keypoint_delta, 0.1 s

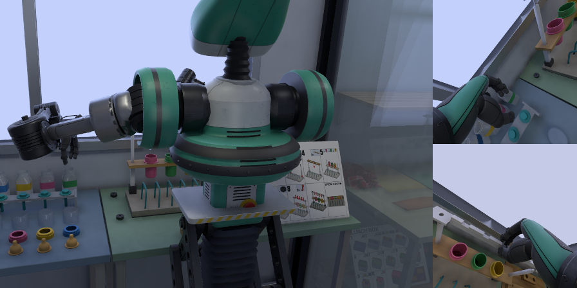R -144 414 1552, -5 99 14, -28 -14 95, 3, tips 16 38 124, 25 54 126, 6 56 125, -10 43 56, -22 41 51. L -492 537 1402, 1 100 -1, -11 0 -99, 44, tips 15 -17 124, 24 -76 125, 6 -76 125, -10 -40 67, -21 -39 60. Base. Camera 724, 2 31 95, 100 -6 0

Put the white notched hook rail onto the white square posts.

R500504500498500505501501496t504520492i497487495m499493497r500500500l501500500 L500500500500499496501500505t500501500i500500500m500500500r500500499l500500499 B500500500
